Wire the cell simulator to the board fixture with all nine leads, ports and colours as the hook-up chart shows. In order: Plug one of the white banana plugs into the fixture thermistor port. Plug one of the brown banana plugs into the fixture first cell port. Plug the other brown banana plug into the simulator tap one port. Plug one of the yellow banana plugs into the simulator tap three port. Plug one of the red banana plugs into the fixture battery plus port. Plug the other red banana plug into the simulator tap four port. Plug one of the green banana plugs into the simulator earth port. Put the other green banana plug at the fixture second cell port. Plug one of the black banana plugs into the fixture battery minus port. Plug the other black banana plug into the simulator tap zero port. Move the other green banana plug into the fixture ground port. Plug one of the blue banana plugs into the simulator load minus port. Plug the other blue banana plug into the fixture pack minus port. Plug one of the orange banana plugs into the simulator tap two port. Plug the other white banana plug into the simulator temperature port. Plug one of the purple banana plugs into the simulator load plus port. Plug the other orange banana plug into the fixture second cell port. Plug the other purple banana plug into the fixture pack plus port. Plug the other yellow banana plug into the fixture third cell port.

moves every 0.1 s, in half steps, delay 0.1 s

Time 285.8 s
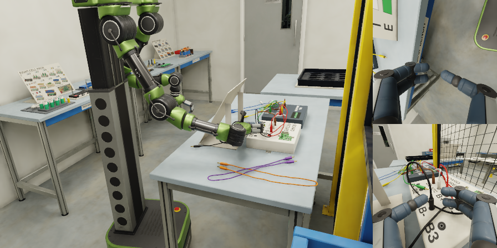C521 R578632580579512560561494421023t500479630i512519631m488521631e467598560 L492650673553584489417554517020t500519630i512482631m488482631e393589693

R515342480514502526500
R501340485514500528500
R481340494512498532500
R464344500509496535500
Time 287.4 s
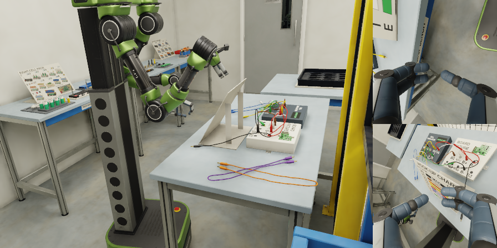C521 R535570586543575550520546414021t500480630i512519630m488519631e461601561 L492650673553584489417554517020t500519630i512482631m488482631e393589693

R451628509485530544500
R453636503482528540500
R452640498481524538500
R448642493478522535500
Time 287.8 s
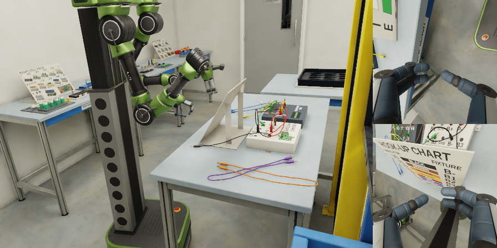C521 R526592587528589537491540409021t500480630i512519630m488519631e446606568 L492650673553584489417554516020t500519630i512482631m488482631e393589693

R443642489475518531500
R436642484473514529500
R430638483472510526500
R424632481472506526500
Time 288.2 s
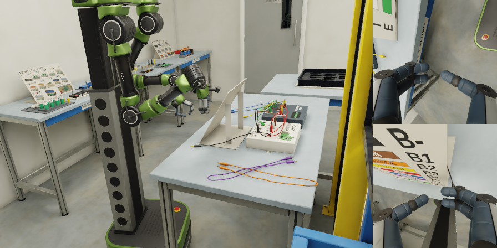C521 R516617585513597521473524407021t500480630i512519630m488519631e430608573 L492650673553584489417554516020t500519630i512482631m488482631e393589693

R424620481473502523500
R429608480475500519500
R442588484480498514500
R456568487485498512500
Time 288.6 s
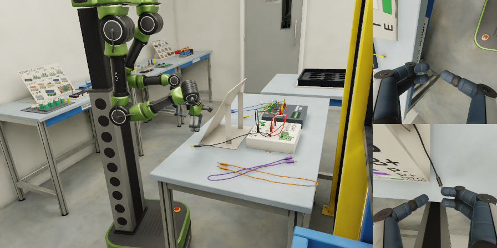C521 R503639582499600505469505405021t500480630i512519630m488519631e416607575 L492650673553584489417554516020t500519630i512482631m488482631e393589693

R475540492
R489520496
R498506499498500499500
hold
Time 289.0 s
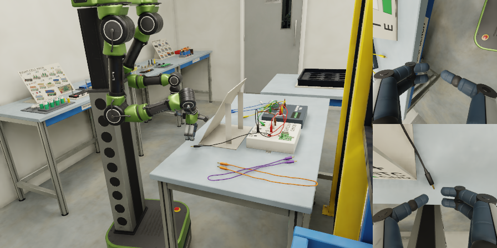C521 R497648580494600499470497405021t500480630i512519630m488519631e411607576 L492650673553584489417554516020t500519630i512482631m488482631e393589693

hold
R503520503
R504540506
R506552506
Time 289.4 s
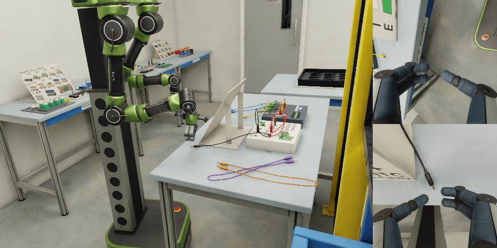C521 R497649580494600498470497405021t500480630i512519630m488519631e411606576 L492650673553584489417554516020t500519630i512482631m488482631e393589693

R506548506
R505538504
R503528499500498500500
R498518487500494500500
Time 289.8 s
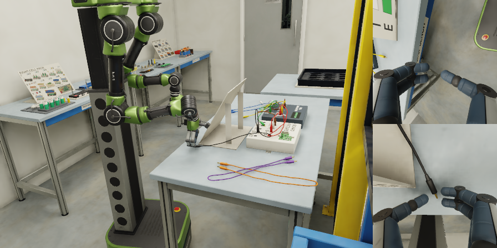C521 R498657581494600498470496405021t500480630i512519630m488519631e411606575 L492650673553584489417554516020t500519630i512482631m488482631e393589693

R496508475500488500500
R495504465500480500500
R496502456500472500500
R500500451500466500500
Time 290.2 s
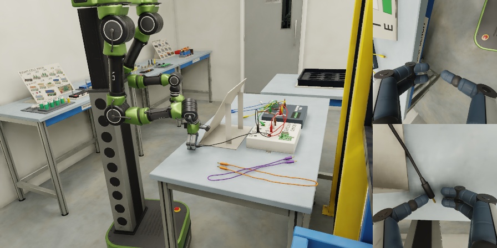C521 R498660577494600498476497403021t500480630i512519630m488519631e412607576 L492650673553584489417554516020t500519630i512482631m488482631e393589693

R501500448500466500500
R503500448500468500500
R506500451500470500500
R507500468499478502500
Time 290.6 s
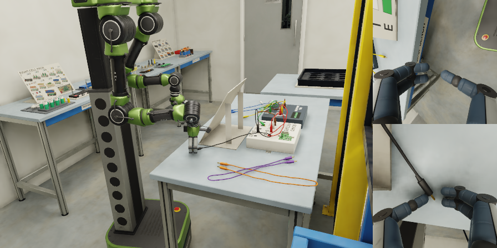C521 R498660569495600497495497400021t500480630i512519630m488519631e417607576 L492650673553584489417554516020t500519630i512482631m488482631e393589693

R507500485497486501500
hold
R502500501
R500500500500500500500
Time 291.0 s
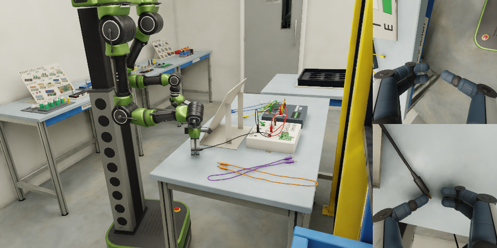C521 R499660565495600496506497400021t500480629i512519630m488519631e421608575 L492650673553584489417554516020t500519630i512482631m488482631e393589693

hold
R500500500
hold
R499500502500498500500
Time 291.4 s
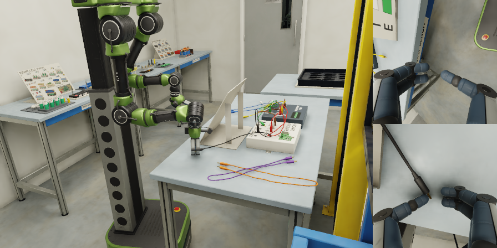C521 R499660565495600496506497400021t500480629i512519630m488519631e421608575 L492650673553584489417554516020t500519630i512482631m488482631e393589693

R502498507501490498500
R504498514503480497500
R514498520504476495500
R525498521504478495500
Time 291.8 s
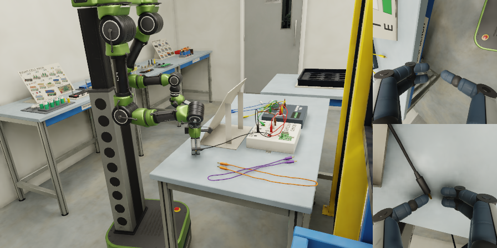C521 R500660566496600497511497401021t500480630i512519630m488519631e422608575 L492650673553584489417554516020t500519630i512482631m488482631e393589693

R534500518501484496500
R536500512501492498500
R533502503
R525502494
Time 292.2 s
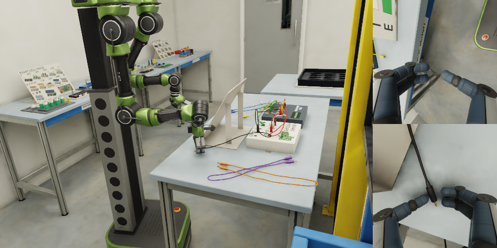C521 R505660569498600497522498402021t500480630i512519630m488519631e426608574 L492650673553584489417554516020t500519630i512482631m488482631e393589693

R516506491
R506512494
hold
hold
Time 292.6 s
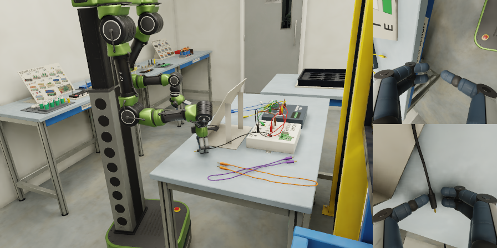C521 R508660568499600498522498402021t500481629i512519630m488519631e430608573 L492650673553584489417554516020t500519630i512482631m488482631e393589693

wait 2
R501502498t500498502
R499496497t500498503
R497494497
R495498496
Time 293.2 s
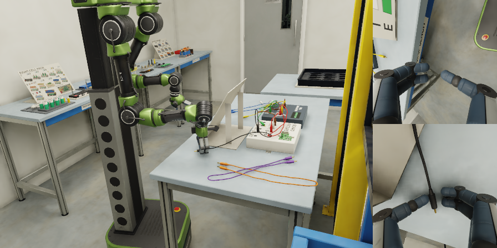C521 R508660568499600498522498402021t500481629i512519630m488519631e430608573 L492650673553584489417554516020t500519630i512482631m488482631e393589693

R494506498
R496512501
R496514501
hold
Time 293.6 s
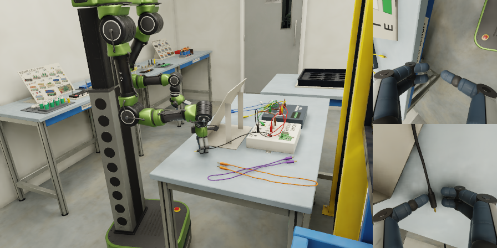C521 R508660568499600498521498402021t500480630i512519630m488519631e429608573 L492650673553584489417554516020t500519630i512482631m488482631e393589693

hold
hold
Rt500504501i500495500m500495500
hold
Ri500495500m500495500
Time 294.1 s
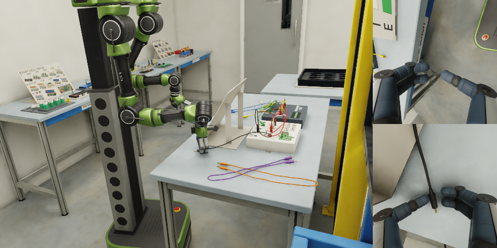C521 R508660568499600498522499402019t500482629i512518630m488518631e429608573 L492650673553584489417554516020t500519630i512482631m488482631e393589693

Rt500503501i500495500m500495500
Rt500503502i500495500m500495500
Rt500500502i500495500m500495500
Rt500498502i500500501m500499500
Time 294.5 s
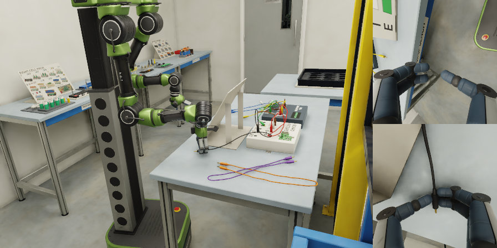C521 R508661568499600498522498402008t500487628i512512630m488512631e429608573 L492650673553584489417554516020t500519630i512482631m488482631e393589693

Rt500501499i500498498m500498498
Rt500505497i500496497m500496497
Rt500507496i500495496m500494496
Ri500495498m500494497
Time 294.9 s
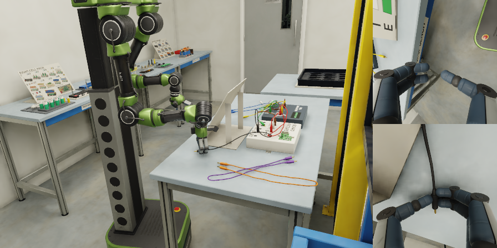C521 R508661568499600498522498402006t500488627i512510629m488511630e429608573 L492650673553584489417554516020t500519630i512482631m488482631e393589693

Rt500506498
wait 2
R505484497498504493500
R506460494497506484500
R491430484489502471500
